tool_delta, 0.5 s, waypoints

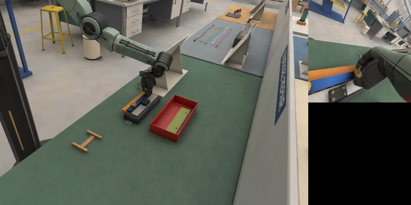R 26 639 1011, 1 100 0, -32 0 95, 30, tips 19 31 149, 31 81 150, 8 80 150, -14 49 79. Base. Camera 712, 6 57 82, 100 -10 0

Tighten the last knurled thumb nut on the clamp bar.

R500501499500501488500t501501500i500500500m500499500r500500500 B501500500
